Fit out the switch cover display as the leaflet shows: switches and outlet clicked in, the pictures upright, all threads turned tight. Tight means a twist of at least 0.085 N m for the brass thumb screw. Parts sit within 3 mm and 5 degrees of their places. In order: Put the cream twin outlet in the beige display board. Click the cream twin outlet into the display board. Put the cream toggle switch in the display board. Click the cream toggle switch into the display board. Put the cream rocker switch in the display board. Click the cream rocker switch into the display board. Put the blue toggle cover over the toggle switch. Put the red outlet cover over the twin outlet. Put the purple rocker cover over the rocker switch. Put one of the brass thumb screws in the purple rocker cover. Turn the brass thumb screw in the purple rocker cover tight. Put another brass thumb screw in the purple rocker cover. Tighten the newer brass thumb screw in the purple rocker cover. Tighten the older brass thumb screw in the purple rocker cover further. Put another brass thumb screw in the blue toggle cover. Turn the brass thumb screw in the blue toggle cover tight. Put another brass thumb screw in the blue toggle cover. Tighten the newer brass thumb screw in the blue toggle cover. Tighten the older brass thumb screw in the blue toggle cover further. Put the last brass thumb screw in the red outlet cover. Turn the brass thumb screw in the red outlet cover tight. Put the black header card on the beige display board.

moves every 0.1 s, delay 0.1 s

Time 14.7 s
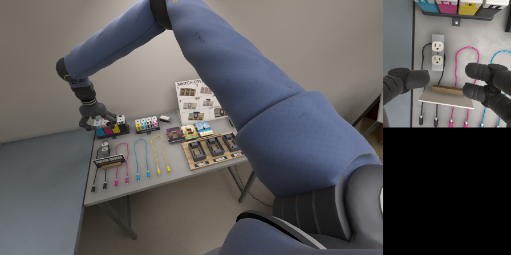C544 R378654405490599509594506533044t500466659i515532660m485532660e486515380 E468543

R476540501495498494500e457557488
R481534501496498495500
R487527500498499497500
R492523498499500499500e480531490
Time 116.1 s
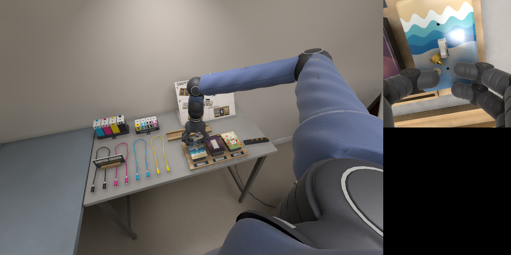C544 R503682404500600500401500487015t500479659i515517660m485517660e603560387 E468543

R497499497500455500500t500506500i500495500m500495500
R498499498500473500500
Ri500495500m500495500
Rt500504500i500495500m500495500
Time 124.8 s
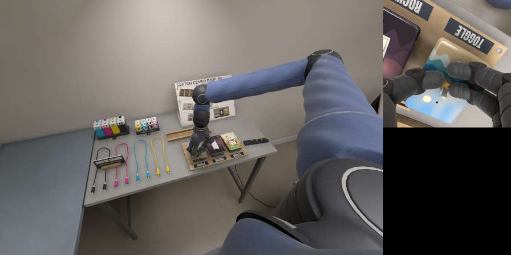C544 R509684391500600500426500432003t500485659i515509659m485512661e610560384 E468543

R500488499
R500486499
R500485499
R500487498
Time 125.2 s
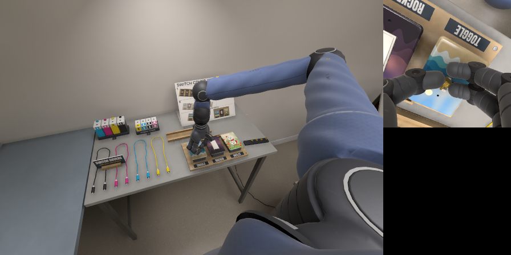C544 R509679391500600500426500432002t500486659i515508659m485513661e611559384 E468543

R500491498
hold
hold
hold
R499488499
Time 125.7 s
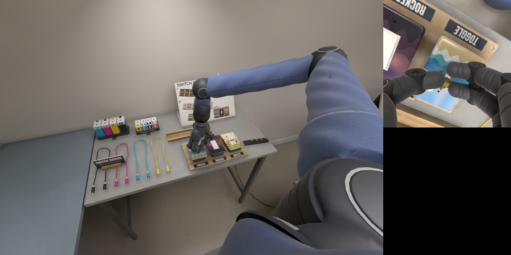C544 R510676391500600500426500432002t500486659i515508659m485513661e611558384 E468543

R500477498500501500500
R502472498501506503500
R506474498501511507500
R509480498501518511500e543491472
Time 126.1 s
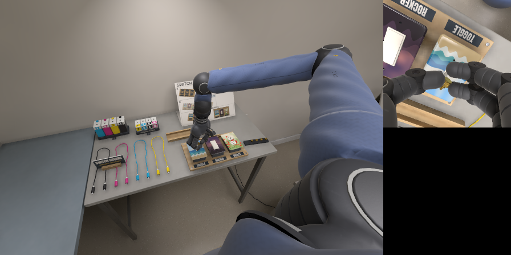C544 R510669391498600501424499435002t500486659i515508659m485512661e615556382 E468543

R512486499501523515500
R513488499500526517500
R514489498498527519500
R514488499496528520500
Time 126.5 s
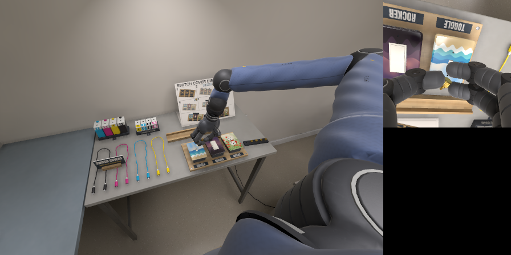C544 R513664391482598505411486458002t500486659i515508659m485512661e635556368 E468543

R514489499494527521500
R514490500493526522500
R514491499492525523500e545507437
R514493499490523524500e540507437
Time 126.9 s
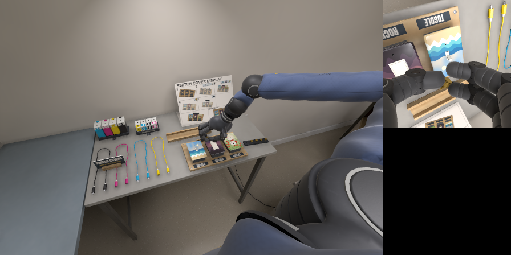C544 R519659391455589511411454502002t500486659i515508659m485512661e656558345 E468543

R513495499489521525500e534506441
R513498499489519526500
R513501499489516527500
R513502499488515527500
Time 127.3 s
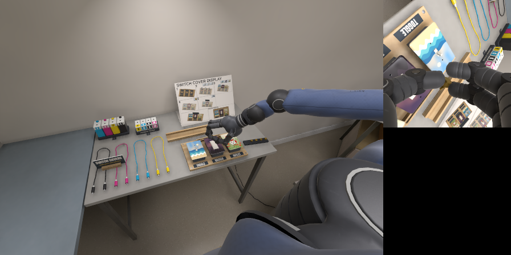C544 R523656392431571517438431537002t500486659i515508659m485512661e670560322 E468543

R512502499487513527500
R511503499486511528500e506507484
R512504499485510528500e502508494
R512503499484508528500e496506508
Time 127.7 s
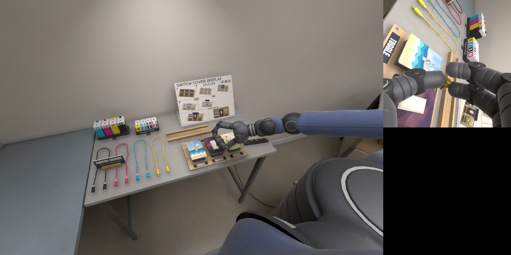C544 R528656392413544521477424561002t500486659i515508659m485512661e675561311 E468543

R511504499484506527500e491506521
R509505499486504525500e485503537
R508507499488503522500e477503549
R506512498491502516500e470503557
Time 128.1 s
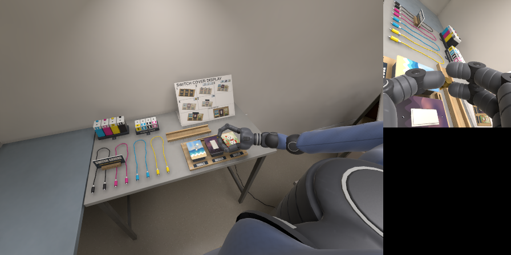C544 R532657393404513524511438578002t500486659i515508659m485512661e672563318 E468543

R503519498494500511500
R501524497496500507500
R500525498
R499525497e474517533
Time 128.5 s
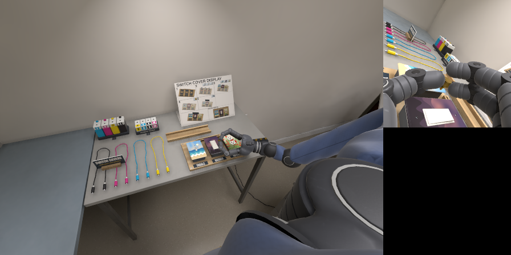C544 R534663392403500524521450584002t500486659i515508659m485512661e660565339 E468543

R499523497e479520524
R499519497e483519518
R499509499
hold
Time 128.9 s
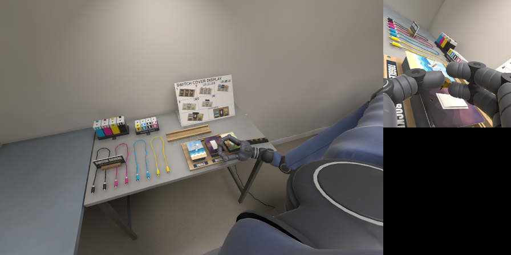C544 R535674392403498525522451584002t500486659i515508659m485512661e652571349 E468543

hold
hold
R499503498
R498508498
